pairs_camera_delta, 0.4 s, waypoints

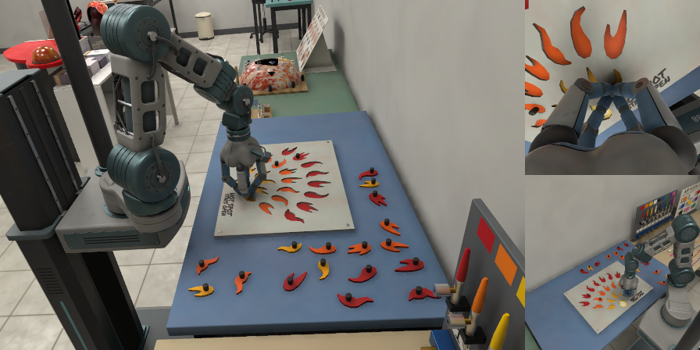R -45 38 1091, 9 84 53, -100 5 8, 6, tips 0 -12 157, 12 0 156, 0 13 157, -13 0 157. Base. Camera 642, -9 -84 -53

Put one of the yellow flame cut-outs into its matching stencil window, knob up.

position x=-2 y=+1 z=+1 rotation rx=+0.5 ry=-0.1 rz=+0.2 grip=-6 thumb thumb_x=+0 thumb_y=+10 thumb_z=-5 index index_x=-15 index_y=+0 index_z=-9 middle middle_x=+0 middle_y=-17 middle_z=-10 ring ring_x=+15 ring_y=+0 ring_z=-8 | base forward=+0 left=+0 turn_left=+0.0
